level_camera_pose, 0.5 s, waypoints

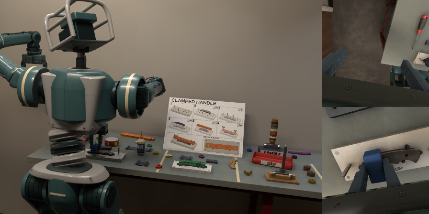R -294 537 1502, 0 100 1, 98 0 -18, 31. L -661 233 1696, 0 100 0, 98 0 -21, 110. Base. Camera 1388, 1 21 98, 100 -5 0
R426634625500600501598500482031 L335558674500600500598500479110 B500500500

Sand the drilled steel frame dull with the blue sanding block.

R444635622500600501598501482025
